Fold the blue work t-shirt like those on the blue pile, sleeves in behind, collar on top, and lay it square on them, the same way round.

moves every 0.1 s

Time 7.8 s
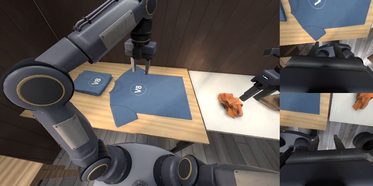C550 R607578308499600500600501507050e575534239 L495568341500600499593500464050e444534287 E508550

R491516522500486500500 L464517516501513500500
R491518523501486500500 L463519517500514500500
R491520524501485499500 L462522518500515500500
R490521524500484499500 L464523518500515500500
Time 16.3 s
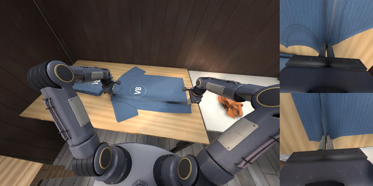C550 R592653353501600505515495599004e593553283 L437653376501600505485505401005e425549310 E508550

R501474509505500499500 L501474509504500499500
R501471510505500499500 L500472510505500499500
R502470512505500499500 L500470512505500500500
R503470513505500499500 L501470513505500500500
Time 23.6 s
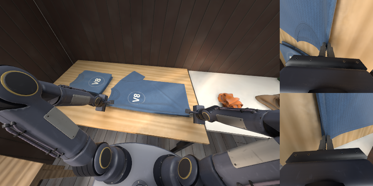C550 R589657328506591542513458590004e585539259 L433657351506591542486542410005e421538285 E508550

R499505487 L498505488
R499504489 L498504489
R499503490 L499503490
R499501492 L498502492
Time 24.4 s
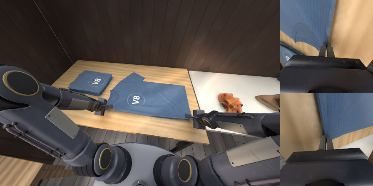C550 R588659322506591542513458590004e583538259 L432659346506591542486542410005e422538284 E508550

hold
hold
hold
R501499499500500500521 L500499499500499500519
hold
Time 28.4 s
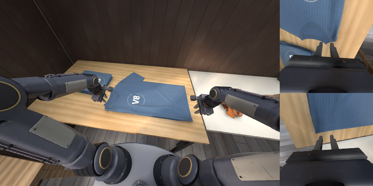C550 R589638330503598519515480597025e583537251 L434638353503598519486520403024e421536276 E508550

R505496534497500500500 L506496533497500501500
R505497539497500500500e517514535 L507497538497500500500
R505498542497500500500 L508498542497500500500
R506501543497500500500 L508500543497500501500
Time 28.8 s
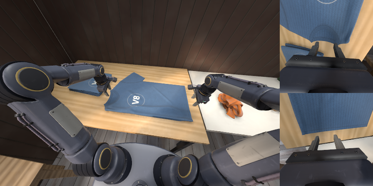C550 R592637347502599514515486598050e589543267 L437637371502599514485514402050e423540292 E508550

R505503544497500501500 L508503544497500501500
R505506543497500501500 L508506543497500500500
R505509541497500500500 L508509541497500500500
R504512537497500500500 L507512538497500501500
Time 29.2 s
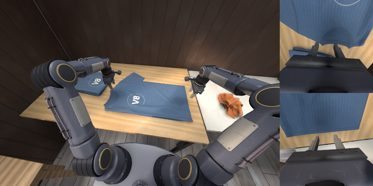C550 R594640366501600508515492599050e592554285 L441640389502600508485508401050e427550311 E508550

R504514536497500500500 L507514536497500501500
R504515531497500500500 L506516530497500501500
R503516526497500500500 L505517526497500500500
R502516520497500500500 L504516521498500500500
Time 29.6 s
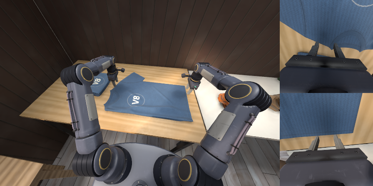C550 R596648379500600503515497599050e591566300 L443648403501600503485503401050e432563325 E508550

R501516517498500500500 L504516518498500500500
R502514513499500500500 L503514514498500500500
R502511509499500500500 L502510509
R500505505 L501505504500500501500
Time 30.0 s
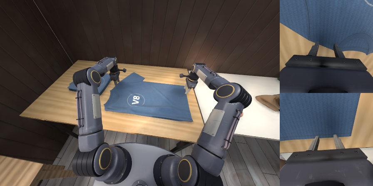C550 R597654385500600500515500599050e589575308 L445653408500600500485500401050e435572333 E508550

R499501501
R500499499 L500499499
hold
hold
hold
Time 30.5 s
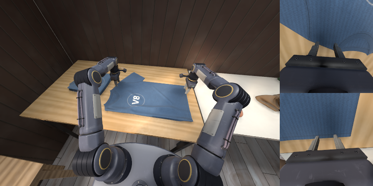C550 R597654385500600500515500599050e589576309 L445654408500600500485500401050e436573333 E508550

R500507499 L498507500
R500515499 L497515500
R500518499 L497518500
R500516499 L497516500
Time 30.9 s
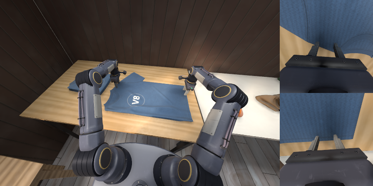C550 R597660385500600500515500599050e590578310 L444660409500600500485500401050e436575334 E508550

R500512498 L497512499
R500509499 L498509499
R500505499 L499505499
R500503499 L499503499
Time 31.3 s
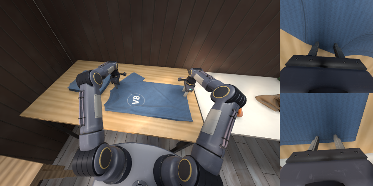C550 R597663385500600500515500599050e590580311 L443663409500600500485500401050e435577336 E508550

hold
hold
R500502499500500500497 L499503500500500500497
R500502499500500500508 L499502500500500500508
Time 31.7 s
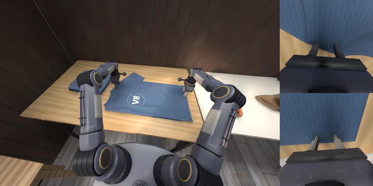C550 R597663385500600500515500599050e590580311 L443663410500600500485500401050e435578336 E508550

hold
L500503499
R500502499500500500497
L500502498500500500497
hold
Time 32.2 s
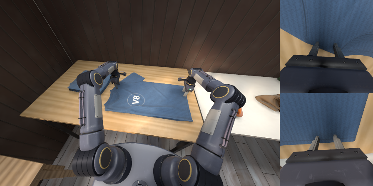C550 R597663385500600500515500599048e590580311 L443663409500600500485500401048e435578336 E508550

R500502499500500500508
R500502499500500500497 L500502499500500500497
hold
L500503499500500500497
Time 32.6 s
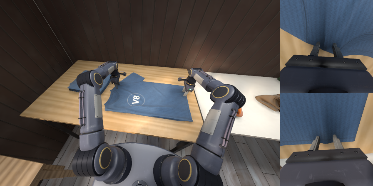C550 R597663385500600500515500599045e590580311 L443663409500600500485500401043e435578336 E508550

hold
R500502499500500500497 L500502499500500500497
hold
R500502498500500500497 L500503499500500500497
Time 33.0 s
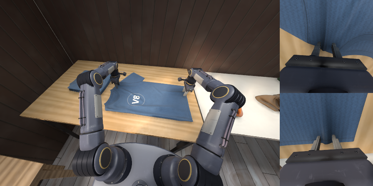C550 R597663386500600500515500599038e590580311 L443663410500600500485500401037e435578336 E508550

hold
R500502499500500500497 L499502498500500500497
hold
R500502499500500500497 L500503499500500500497
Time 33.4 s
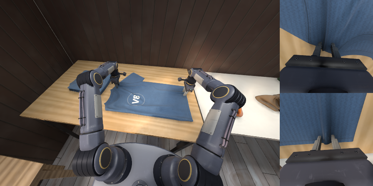C550 R597663385500600500515500599033e590580311 L443663409500600500485500401032e435578336 E508550

hold
R500502499500500500497 L500502499500500500497
hold
R500502499500500500497 L500503498500500500497
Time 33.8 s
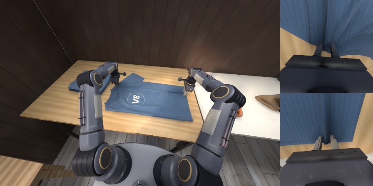C550 R597663385500600500515500599027e590580311 L443663410500600500485500401026e435578336 E508550

hold
R500502499500500500497 L499502499500500500497
hold
R500502498500500500497 L500503499500500500497
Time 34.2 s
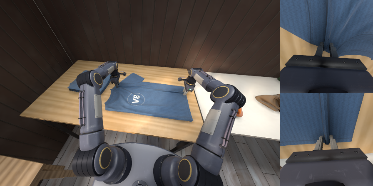C550 R597663386500600500515500599022e590580311 L443663410500600500485500401021e435578336 E508550

hold
R500502499500500500497 L500502498500500500497
hold
R500502499500500500497 L500503499500500500497
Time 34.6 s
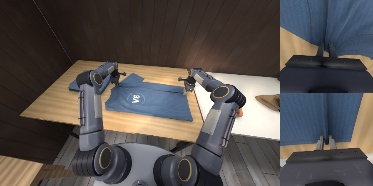C550 R597663385500600500515500599017e590580311 L443663409500600500485500401016e435578336 E508550

hold
R500502499500500500497 L499502499500500500497
hold
R500502499500499500497 L500503499500500500497
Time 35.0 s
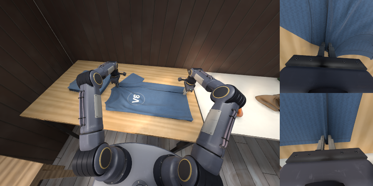C550 R597663385500600500515500599012e590580311 L443663410500600500485500401011e435578336 E508550

hold
R500502499500500500497 L499503498500500500497
hold
hold
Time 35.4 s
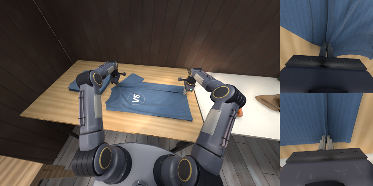C550 R597663386500600500515500599004e590580311 L443663410501600501485501401004e435578336 E508550

hold
hold
L500503499500500500508
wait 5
L499503498499500500490
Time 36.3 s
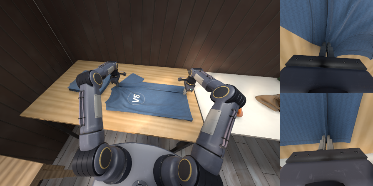C550 R597663386500600500515500599004e590580311 L443663410500600501485501401004e435578336 E508550

hold
hold
hold
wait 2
R499497496 L499498496
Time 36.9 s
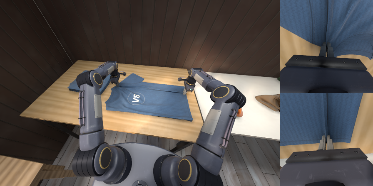C550 R597663386500600500515500599004e590580311 L443663410501600500485500401004e435578336 E508550

R499492494 L499493494
R500486493 L498486493
R499483491 L498482491
R499480490 L498480490
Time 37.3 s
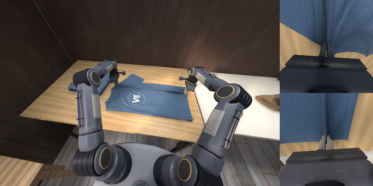C550 R597658383500600500515500599004e591575307 L442658407500600500485500401004e434573333 E508550

R499478489 L498478488e502483490
R498476487 L498476487e501482488
R498474485 L497474485
R498473483 L497473483
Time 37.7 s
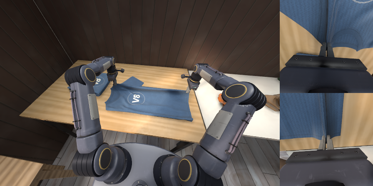C550 R596648377500600500515500599004e591567301 L441648401500600500485500401004e433564327 E508550

R498472481 L497472481
R498471479 L497471479
R497470477 L496470477
R497470475 L496470476
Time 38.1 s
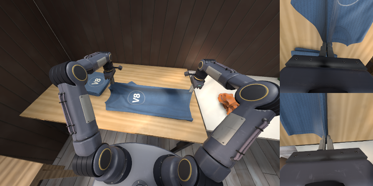C550 R595636369500600501515499599004e591558292 L440635393501600500485500401004e431554318 E508550

R497470474 L496470474
R497471474 L496471474
R497471473 L495472473
R497473472 L495473472
